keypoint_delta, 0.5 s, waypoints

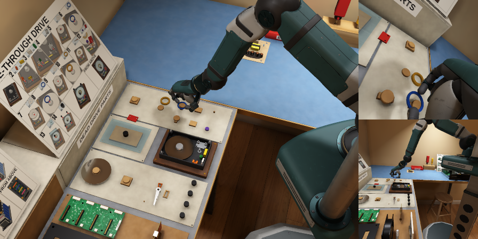R 10 1108 934, 0 100 0, -75 0 66, 16, tips 17 24 107, 17 67 108, 6 43 66. Base. Camera 1145, 0 79 62, 100 0 0

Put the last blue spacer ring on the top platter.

R492486383492501512510501486t500502499i501495498m500501499 B500500500
